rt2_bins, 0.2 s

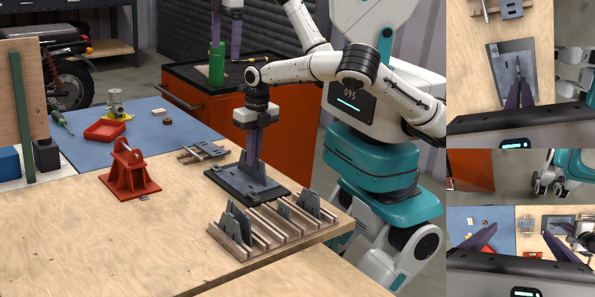R 376 -341 1179, 0 0 -100, 0 100 0, 128. L 404 -70 922, 0 0 -100, -99 -16 0, 6. Camera 1067 1069 1583, -40 -81 -43, -90 43 4

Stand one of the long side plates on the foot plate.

0 128 128 128 128 128 128 0 128 128 128 128 128 128 220
